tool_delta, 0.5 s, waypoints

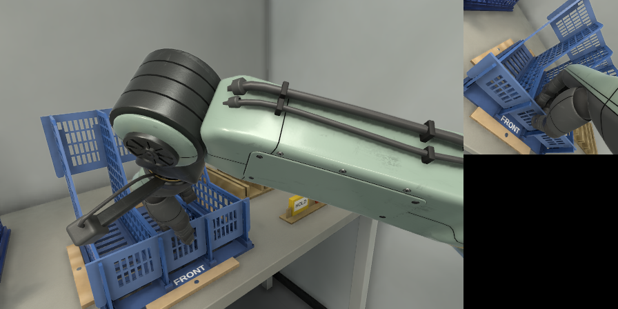R -90 239 353, 21 94 28, -61 -10 79, 1, tips 19 44 148, 30 64 150, 8 64 149, -13 52 67. Camera 325, -1 31 95, 100 5 0

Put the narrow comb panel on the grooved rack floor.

R500500501500500500518t500491500i500511500m500510501r500499505
